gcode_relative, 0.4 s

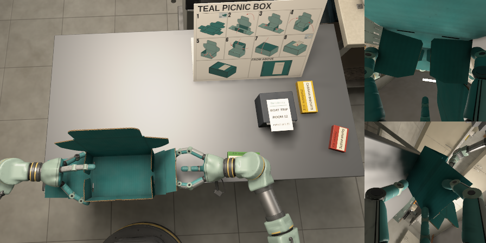R 504 -246 95, 6 94 -35, -4 35 94, 80, tips 0 -48 147, 42 24 147, -42 24 147. L 504 46 78, -5 -95 -31, 79 15 -59, 142, tips 0 96 138, 85 -51 136, -74 -43 144. Base. Camera 419 -253 1016, 25 -1 -97, -5 -100 0

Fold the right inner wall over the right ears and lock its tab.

T1 G91 G1 X0.4 Y47.0 Z16.0 A0.0 B0.0 C0.0 S80.0
T2 G91 G1 X0.1 Y0.3 Z-0.1
